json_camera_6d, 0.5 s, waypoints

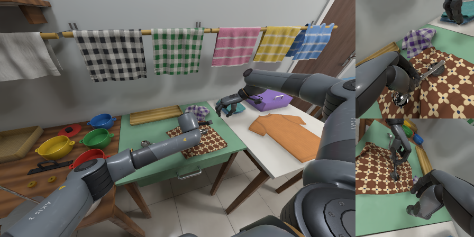R 273 -24 712, -7 76 64, -98 -18 11, 30, tips 16 24 124, 26 70 125, 6 70 124, -13 40 67. L 90 80 689, 25 71 66, 14 65 -75, 0, tips 17 -45 121, 24 -55 123, 6 -52 122, -14 -43 56. Base. Head -17 40. Camera 1319, 0 -77 -64
{"right": {"position": [0.273, -0.024, 0.712], "rotation": [-0.202, 0.622, -0.757, -0.977, -0.181, 0.112], "gripper": 0.030, "thumb": [0.016, 0.024, 0.124], "index": [0.026, 0.070, 0.125], "middle": [0.006, 0.070, 0.124], "ring": [-0.013, 0.040, 0.067]}, "left": {"position": [0.090, 0.080, 0.689], "rotation": [0.959, -0.278, -0.060, 0.140, 0.646, -0.750], "gripper": 0.000, "thumb": [0.017, -0.045, 0.121], "index": [0.024, -0.055, 0.123], "middle": [0.006, -0.052, 0.122], "ring": [-0.014, -0.043, 0.056]}, "base": [0.000, 0.000, 0.000], "head": [-0.302, 0.699]}

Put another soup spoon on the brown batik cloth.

{"right": {"position": [0.273, -0.024, 0.712], "rotation": [-0.202, 0.622, -0.757, -0.977, -0.181, 0.112], "gripper": 0.030, "thumb": [0.017, 0.024, 0.124], "index": [0.026, 0.070, 0.125], "middle": [0.006, 0.070, 0.124], "ring": [-0.013, 0.040, 0.067]}, "left": {"position": [0.090, 0.081, 0.690], "rotation": [0.959, -0.277, -0.059, 0.140, 0.646, -0.751], "gripper": 0.018, "thumb": [0.017, -0.029, 0.124], "index": [0.025, -0.063, 0.124], "middle": [0.006, -0.063, 0.124], "ring": [-0.013, -0.040, 0.066]}, "base": [0.000, 0.000, 0.000], "head": [-0.302, 0.699]}
